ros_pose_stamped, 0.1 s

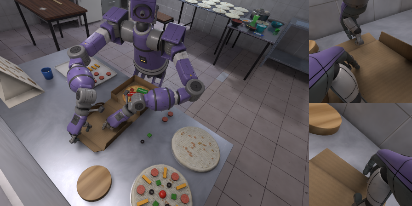R 664 -28 25, -10 2 -99, 98 -15 -10, 29, tips 16 16 107, 16 77 106, 6 43 75, -10 41 66. L 531 48 15, -13 -36 -92, -93 37 -1, 64, tips 16 10 123, 15 -96 126, 6 -43 74, -10 -40 66. Base. Camera 959 380 759, -67 -18 -72, -38 92 12
right_pose: {position: {x: 0.6642, y: -0.0284, z: 0.0249}, orientation: {x: -0.757, y: -0.651, z: 0.031, w: 0.040}}
right_gripper: {position: 0.0288}
right_thumb: {thumb_x: 0.0164, thumb_y: 0.0162, thumb_z: 0.1070}
right_index: {index_x: 0.0162, index_y: 0.0766, index_z: 0.1065}
right_middle: {middle_x: 0.0061, middle_y: 0.0435, middle_z: 0.0747}
right_ring: {ring_x: -0.0098, ring_y: 0.0405, ring_z: 0.0658}
left_pose: {position: {x: 0.5310, y: 0.0475, z: 0.0153}, orientation: {x: 0.549, y: -0.813, z: 0.114, w: 0.157}}
left_gripper: {position: 0.0642}
left_thumb: {thumb_x: 0.0157, thumb_y: 0.0097, thumb_z: 0.1226}
left_index: {index_x: 0.0154, index_y: -0.0960, index_z: 0.1259}
left_middle: {middle_x: 0.0063, middle_y: -0.0431, middle_z: 0.0745}
left_ring: {ring_x: -0.0099, ring_y: -0.0403, ring_z: 0.0662}
base: {forward: 0.0000, left: 0.0000, turn_left: 0.000}

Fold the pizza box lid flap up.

right_pose: {position: {x: 0.6637, y: -0.0270, z: 0.0193}, orientation: {x: -0.757, y: -0.651, z: 0.037, w: 0.046}}
right_gripper: {position: 0.0125}
right_thumb: {thumb_x: 0.0164, thumb_y: 0.0160, thumb_z: 0.1070}
right_index: {index_x: 0.0183, index_y: 0.0622, index_z: 0.1018}
right_middle: {middle_x: 0.0061, middle_y: 0.0435, middle_z: 0.0748}
right_ring: {ring_x: -0.0098, ring_y: 0.0405, ring_z: 0.0659}
left_pose: {position: {x: 0.5252, y: 0.0502, z: -0.0048}, orientation: {x: 0.555, y: -0.810, z: 0.093, w: 0.167}}
left_gripper: {position: 0.0490}
left_thumb: {thumb_x: 0.0117, thumb_y: 0.0066, thumb_z: 0.1230}
left_index: {index_x: 0.0116, index_y: -0.0918, index_z: 0.1262}
left_middle: {middle_x: 0.0063, middle_y: -0.0432, middle_z: 0.0746}
left_ring: {ring_x: -0.0098, ring_y: -0.0402, ring_z: 0.0662}
base: {forward: -0.0001, left: 0.0000, turn_left: 0.000}
